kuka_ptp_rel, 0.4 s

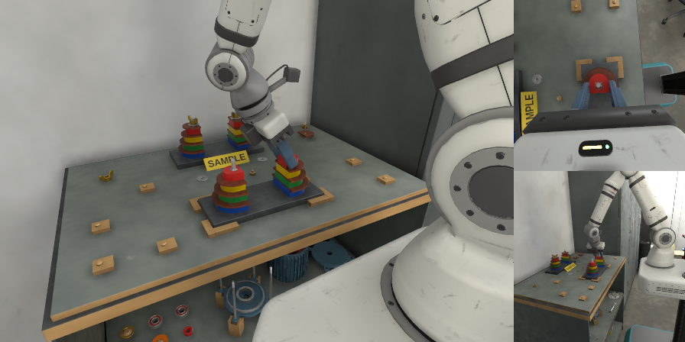R joints -12 24 129 -44 44 -39, 445 -29 104, -2 -50 -87, -100 4 0, 35. Torso joints 507. Base. Camera -33 296 372, 78 -42 -46, -48 -88 -1

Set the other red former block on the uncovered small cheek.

PTP_REL {A1 -0.02, A2 -0.10, A3 -0.12, A4 0.20, A5 0.36, A6 -0.28}
GRIP(66.3)
